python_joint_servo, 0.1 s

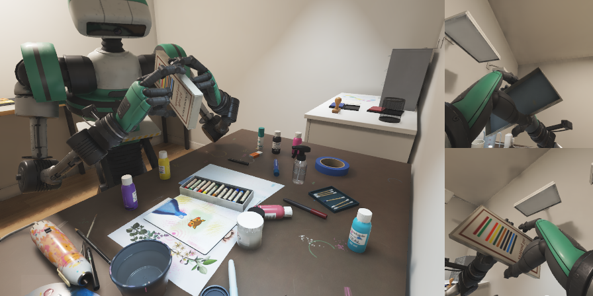R joints 29 13 -18 112 124 -39 -48, 479 35 314, 1 100 0, 42 0 91, 96, tips 15 -12 123, 23 106 124, 6 106 125, -10 41 66, -21 39 59. L joints 21 30 -9 123 141 -38 -50, 437 49 331, 0 -100 -1, -41 1 -91, 85, tips 15 3 125, 24 -97 125, 7 -98 125, -10 -43 56, -22 -41 51. Torso joints 170. Base. Camera 1008 -202 406, -76 53 -37, 57 82 0
right.servo_j([0.503, 0.221, -0.315, 1.955, 2.160, -0.681, -0.832])
right.gripper.move(0.096)
right.move_thumb(0.015, -0.012, 0.123)
right.move_index(0.023, 0.106, 0.124)
right.move_middle(0.006, 0.106, 0.125)
right.move_ring(-0.010, 0.041, 0.066)
right.move_little(-0.021, 0.039, 0.059)
left.servo_j([0.371, 0.526, -0.164, 2.147, 2.466, -0.671, -0.870])
left.gripper.move(0.085)
left.move_thumb(0.015, 0.003, 0.125)
left.move_index(0.024, -0.097, 0.125)
left.move_middle(0.007, -0.098, 0.125)
left.move_ring(-0.010, -0.043, 0.056)
left.move_little(-0.022, -0.041, 0.051)
torso.move(0.170)
base.move(0.000, 0.000, 0.000)

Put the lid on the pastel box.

right.gripper.move(0.092)
right.move_thumb(0.015, -0.001, 0.125)
right.move_index(0.023, 0.101, 0.125)
right.move_middle(0.006, 0.101, 0.125)
right.move_ring(-0.010, 0.041, 0.065)
right.move_little(-0.021, 0.040, 0.059)
left.gripper.move(0.071)
left.move_thumb(0.016, -0.007, 0.126)
left.move_index(0.024, -0.091, 0.126)
left.move_middle(0.006, -0.094, 0.126)
left.move_ring(-0.011, -0.042, 0.056)
left.move_little(-0.021, -0.041, 0.052)
